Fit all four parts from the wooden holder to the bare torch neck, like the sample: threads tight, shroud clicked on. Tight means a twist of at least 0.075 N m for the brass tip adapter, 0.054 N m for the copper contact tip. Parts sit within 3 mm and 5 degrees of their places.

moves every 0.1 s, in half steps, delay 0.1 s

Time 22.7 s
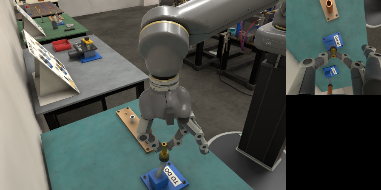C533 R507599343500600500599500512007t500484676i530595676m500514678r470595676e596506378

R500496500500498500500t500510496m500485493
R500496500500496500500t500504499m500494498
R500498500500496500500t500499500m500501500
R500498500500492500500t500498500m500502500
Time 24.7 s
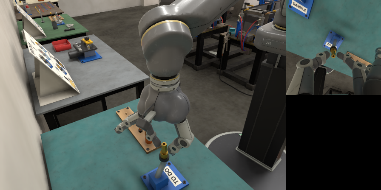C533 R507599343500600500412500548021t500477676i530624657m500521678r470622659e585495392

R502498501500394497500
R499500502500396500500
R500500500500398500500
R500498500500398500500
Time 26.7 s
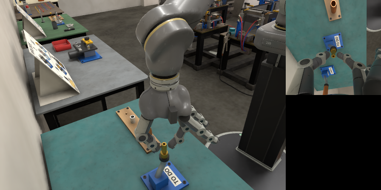C533 R507598343500600500596500527021t500477676i530624657m500521678r470622659e569495413

hold
hold
hold
R500500500500500500500
Rt500506500m500494500r500503498
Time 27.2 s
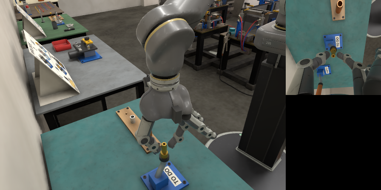C533 R507598343500600500594500535021t500477676i530624657m500521678r470622659e568496413

R500500500500502500500
R500500500500504500500m500494500
R500500500500506500500t500506500m500494500
R500500500500506500500t500506497i500499501m500491496r500499501
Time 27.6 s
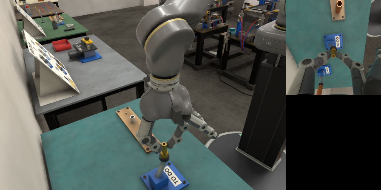C533 R507598343500600500594500533011t500481676i530624657m500516679r470624657e568496413

R500500500500508500500t500514493i500494505m500478489r500493506
R500500500500518500500t500522489i500493506m500467481
R499498502500540500500t500522489i500492506m500466481r500492506
R500498500500562500500t500522490i500492506r500492506
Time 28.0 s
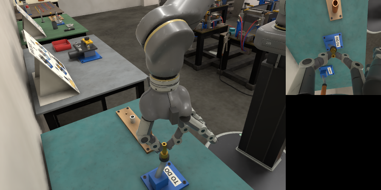C533 R507599343500600500598500521007t500484675i530619662m500514677r470618662e569496412

R500498500500582500500i500492506r500492506
R499498502500596500500i500492505r500492505
R502498501500600500500i500492505r500492505
R502498501500600500500i500492505r500492505
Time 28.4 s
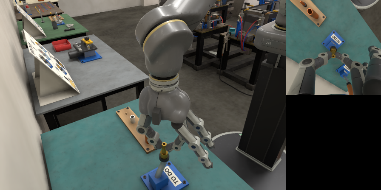C533 R507599343500600500590500457006t500484675i530609669m500514677r470608669e571495410

R502498501500600500500i500492505r500492505
R502498501500602500500i500492504r500493504
R502498501502602501500i500493503
R502498501502600501500i500494503
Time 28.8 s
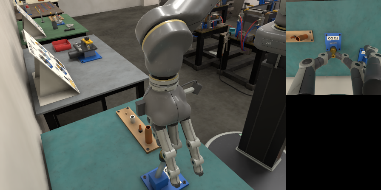C533 R507599343500600500533500406006t500484675i530599674m500514677r470600675e574494406

R502498501500602500500
R502498501500604500500r500498501
R502498501500604500500
R502498501500606500500
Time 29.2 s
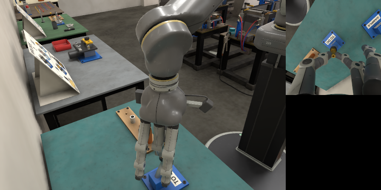C533 R507599343500600500456500410006t500484675i530595676m500514677r470598675e577494402

R502498501500606500500
R503498500500606500500
R501498498500606500500
R500498500500606500500
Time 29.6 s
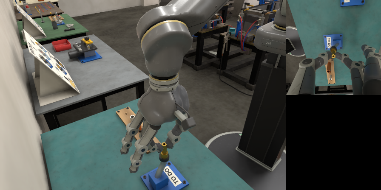C533 R507599343500600500404500471006t500484675i530595677m500514677r470597676e580494398

R501498498500604500500
R500498500502606501500
R500498500502606501500
R500498500499606502500
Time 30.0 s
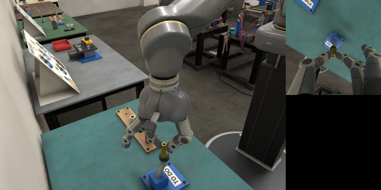C533 R507599343500600500414500550006t500484675i530595677m500514677r470597676e584495393

R500498500499606502500
R500498500500606500500
R500498500500606500500
R500498500500604500500
